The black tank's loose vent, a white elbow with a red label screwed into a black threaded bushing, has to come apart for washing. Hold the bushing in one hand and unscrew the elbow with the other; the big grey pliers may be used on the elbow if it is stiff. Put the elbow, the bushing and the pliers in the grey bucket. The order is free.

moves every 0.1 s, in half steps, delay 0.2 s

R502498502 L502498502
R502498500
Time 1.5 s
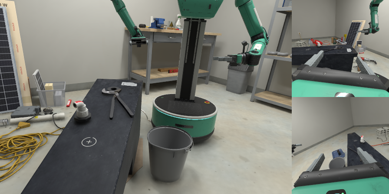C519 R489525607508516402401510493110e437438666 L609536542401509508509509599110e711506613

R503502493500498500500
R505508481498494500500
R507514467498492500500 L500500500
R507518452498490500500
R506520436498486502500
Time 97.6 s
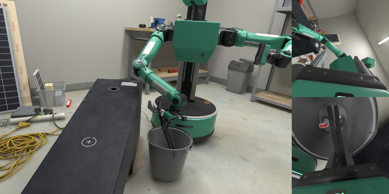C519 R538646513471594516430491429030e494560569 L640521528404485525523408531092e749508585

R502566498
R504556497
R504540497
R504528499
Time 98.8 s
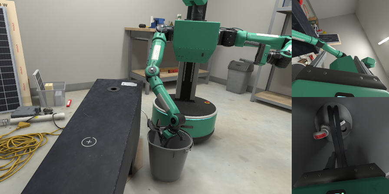C519 R539675511471594516430491429029e516571570 L640521528404485525523408531092e749508585

R502504498
R502496500
hold
hold
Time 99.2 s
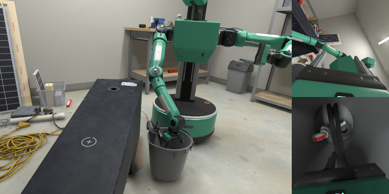C519 R539678511471594517430491429029e521572569 L640521528404485525523408531092e749508585

R500492500500500500500
hold
hold
hold
R500498500500500500530
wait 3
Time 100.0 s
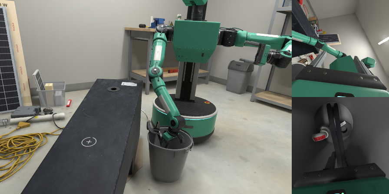C519 R539678510472594517430491429040e522572569 L640521528404485525523408531092e749508585

hold
hold
R500490502
R504472499
R506452497
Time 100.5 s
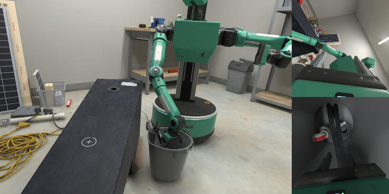C519 R539678511471594517430491429059e522572569 L640521528404485525523408531092e749508585

R509436494
R510428496
R511424494
R509424494
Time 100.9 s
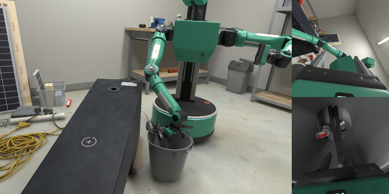C519 R541668510471594516430491429059e514569568 L640521528404485525523408531092e749508585

R508424497
R506424497500500500520
R506420497
R506412497
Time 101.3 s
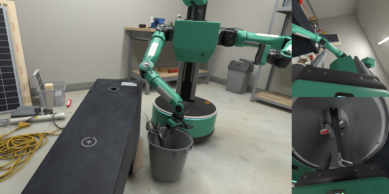C519 R543652509471594516430491429059e506563566 L640521528404485525523408531092e749508585

R504402497
R500398500
R500398502e474468492
R498408500
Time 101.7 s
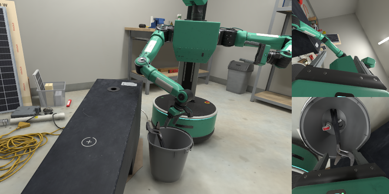C519 R544633508472595516430491429079e498556564 L640521528404485525523408531092e749508585

R500430500
R498454500
R500478502
hold
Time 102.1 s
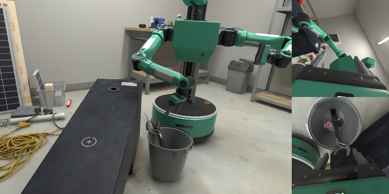C519 R544616508472595516430491429079e493549562 L640521528404485525523408531092e749508585

R500498502
hold
hold
hold
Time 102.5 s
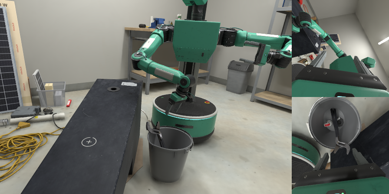C519 R544614508471594516430491429079e492548562 L640521528404485525523408531092e749508585

hold
hold
hold
hold
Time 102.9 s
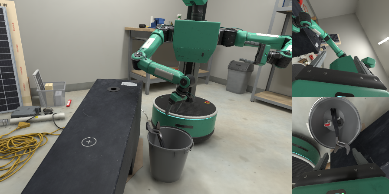C519 R544614508471594516430491429079e492548562 L640521528404485525523408531092e749508585

hold
